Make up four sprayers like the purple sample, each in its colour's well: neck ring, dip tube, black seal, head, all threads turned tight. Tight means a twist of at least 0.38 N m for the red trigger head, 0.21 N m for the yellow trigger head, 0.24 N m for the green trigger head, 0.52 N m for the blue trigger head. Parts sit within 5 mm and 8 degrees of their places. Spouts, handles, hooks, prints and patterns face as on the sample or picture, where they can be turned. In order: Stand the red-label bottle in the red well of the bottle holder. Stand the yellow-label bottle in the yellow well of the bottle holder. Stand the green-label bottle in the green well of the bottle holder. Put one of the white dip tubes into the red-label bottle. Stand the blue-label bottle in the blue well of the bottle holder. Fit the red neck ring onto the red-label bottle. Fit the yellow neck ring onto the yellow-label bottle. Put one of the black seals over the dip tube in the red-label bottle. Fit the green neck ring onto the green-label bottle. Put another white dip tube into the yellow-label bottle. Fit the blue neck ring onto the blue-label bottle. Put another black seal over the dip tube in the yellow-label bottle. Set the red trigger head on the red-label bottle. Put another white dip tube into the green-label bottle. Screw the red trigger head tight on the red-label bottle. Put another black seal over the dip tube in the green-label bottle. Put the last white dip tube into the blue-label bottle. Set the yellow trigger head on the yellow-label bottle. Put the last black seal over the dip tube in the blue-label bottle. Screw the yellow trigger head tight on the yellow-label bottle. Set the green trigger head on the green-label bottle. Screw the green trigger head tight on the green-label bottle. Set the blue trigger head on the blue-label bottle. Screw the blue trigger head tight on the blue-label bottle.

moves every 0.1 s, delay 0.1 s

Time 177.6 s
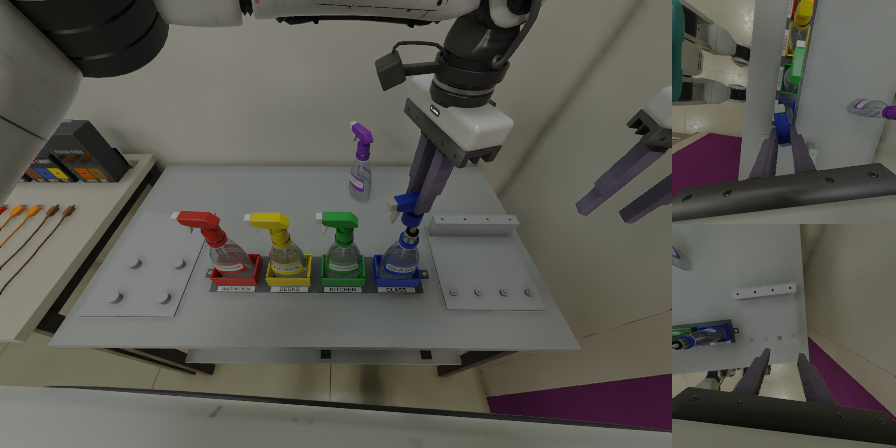C552 R607575313500600500597500474050e634521245 L535576320500600500470500595021e463505298 E503552

hold
hold
hold
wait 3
L502507501500502501500
L505514503500504501500
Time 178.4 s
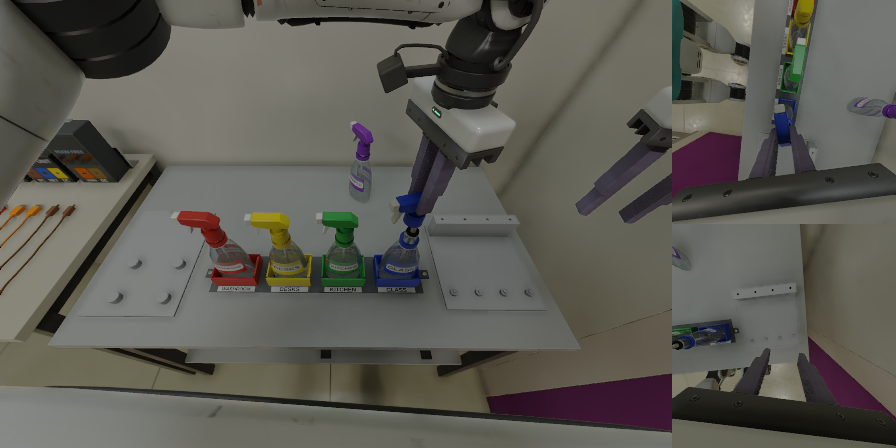C552 R607575314500600500597500474050e634521245 L536577320500600500471500596021e464505298 E503552

L506518503500504500500
L505518502501503499500
L503517501
L501515500500501500500
L500513500
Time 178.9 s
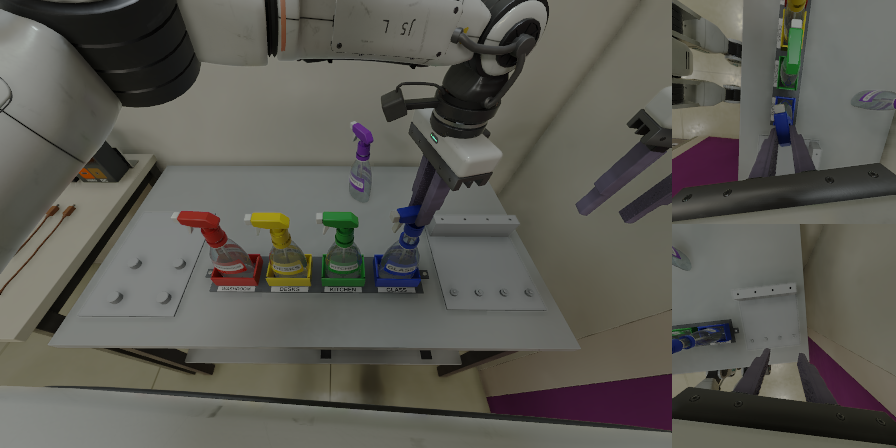C552 R607575313500600500597500474050e635521245 L538586321500600500476500597021e467510299 E503552

L500510500
L500506500
L500503500
L500503500
hold
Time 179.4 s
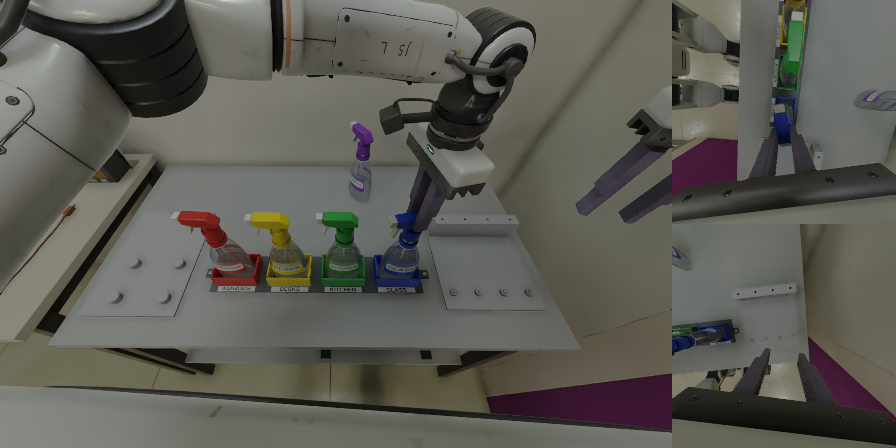C552 R607575314500600500597500474050e635521245 L538590321500600500476500597021e467512299 E503552

hold
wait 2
L500503500500511500500
L500503500500524500500
L500503500500538500500
L500503500500548500500
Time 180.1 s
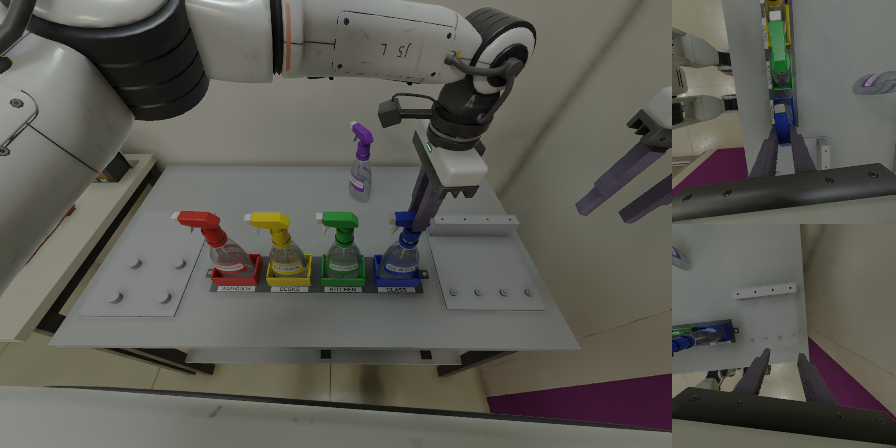C552 R607575314500600500597500474050e635521245 L538590321500600500501500600021e467513300 E503552

L500503500500552500500
L500503500500553500500
L500503500500554500500
L500503500500554500500e500506502
L500503500500553500500
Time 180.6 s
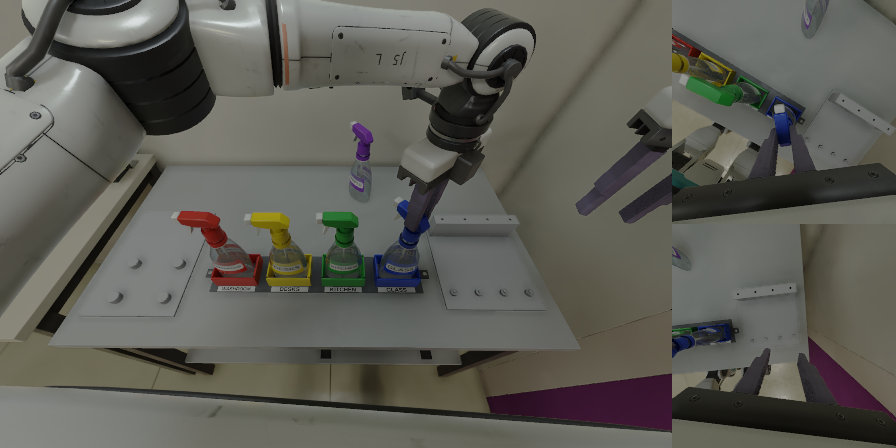C552 R607575314500600500597500474050e635521245 L538590321500600500584500554021e466517301 E503552

L499503500500553500500
L499503500500554500500
L500503500500554501500
L500503501500553501500
L499503501500552500500
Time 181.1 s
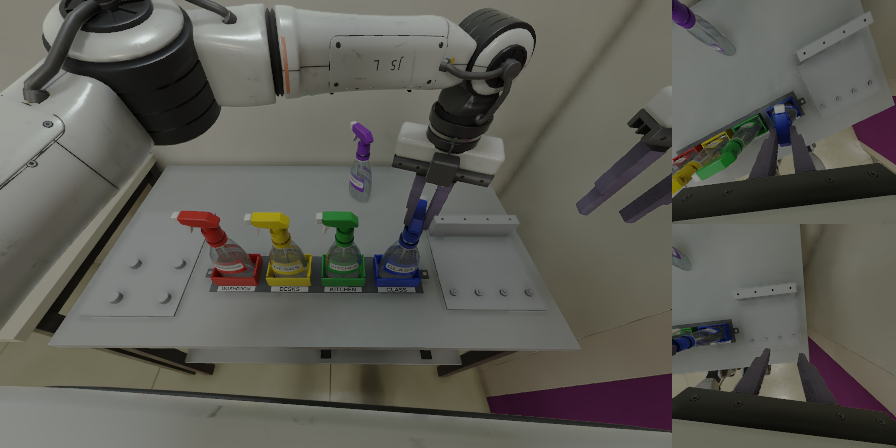C552 R607575314500600500597500474050e634521245 L538590321500600500591500458021e465520302 E503552

L499503501500547500500
L499503500500538501500
L500503500500522501500
L499502500500508500500
hold
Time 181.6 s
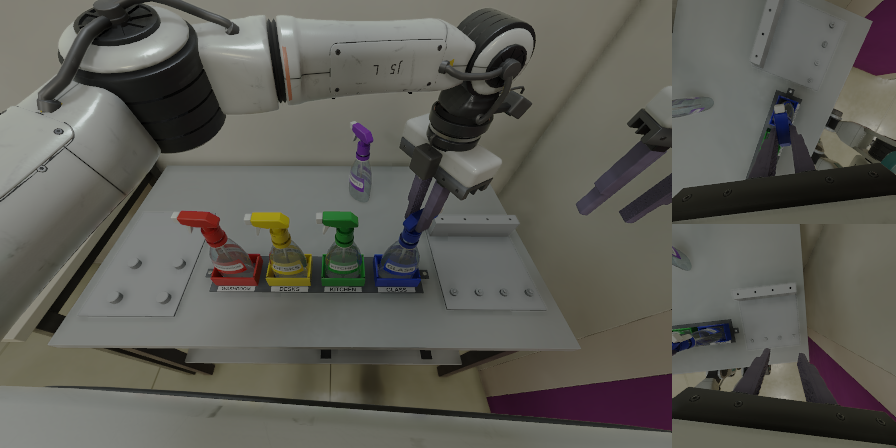C552 R607575314500600500597500474050e634521245 L538590321500600500546500411021e465522302 E503552

hold
L500500500500500500500
hold
hold
hold
L500500500500500500519
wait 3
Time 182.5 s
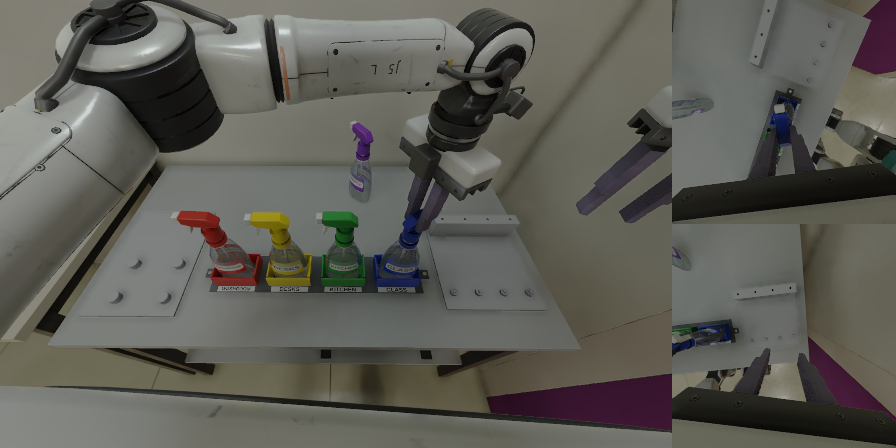C552 R607575314500600500597500474050e634521245 L538590321500600500546500411021e465522302 E503552

hold
hold
L500500500500499500540
L500493501500494500540
L500485501500487501527
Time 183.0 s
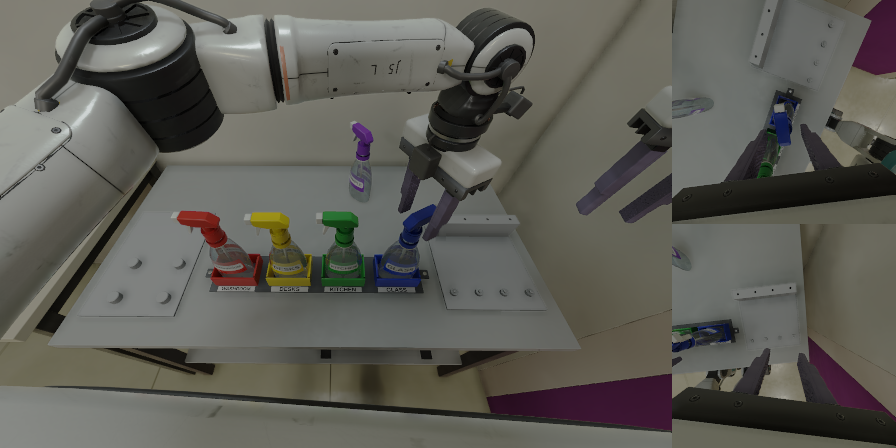C552 R607575313500600500597500474050e634521245 L538590321500600500547500412072e465522302 E503552

L500483500500482501500
L500486499500480500500
L500492500500470499500
L499498501500457500500
L500500500500450500500
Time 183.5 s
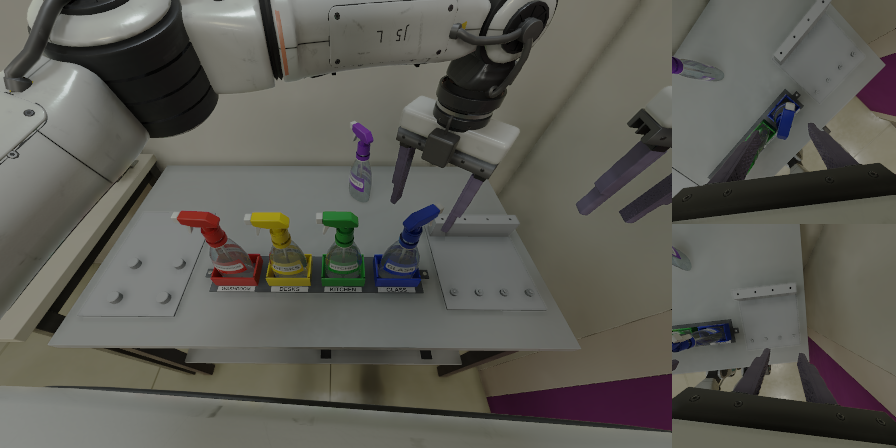C552 R607575314500600500597500474050e635521245 L538583321500600500582500442088e466518301 E503552

L501500500500448500500
L500500500500447500500
L499500500500447500500
L500500499500448500500
L500500500500448500500e500491497
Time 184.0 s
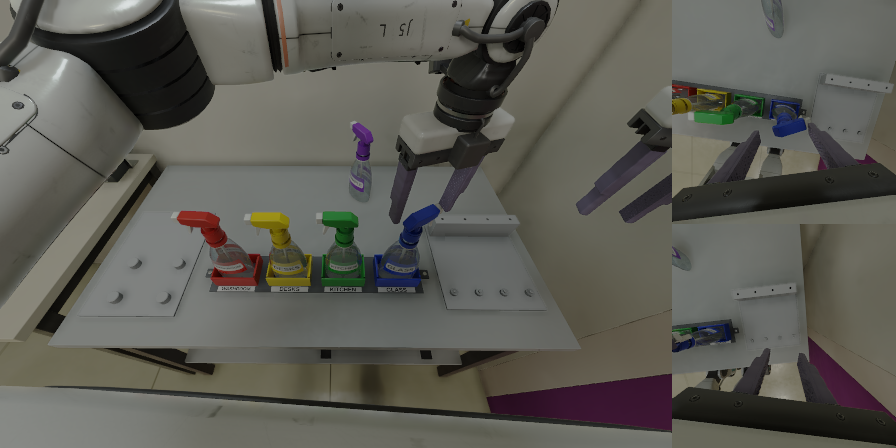C552 R607575313500600500597500474050e634521245 L538583321500600500593500538088e466515301 E503552

L500500500500448499500
L500500500500448500500
L500500500500447500500
L500500500500447500500
L500500500500448500500
